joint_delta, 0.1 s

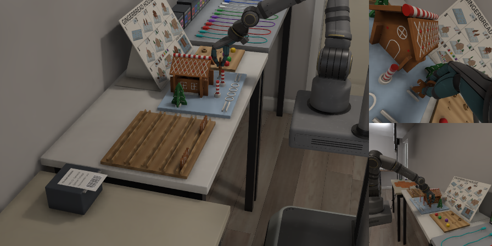R joints -86 -30 -101 119 -34 22 0, 473 -127 911, 1 0 -100, 100 4 1, 2, tips 13 32 105, 18 46 106, 4 47 105. Torso joints 488. Base. Camera 104 1679 1734, 24 -83 -51, -96 -26 -2

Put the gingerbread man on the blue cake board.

R501501494507505485512498t501507498i500494498m500498499
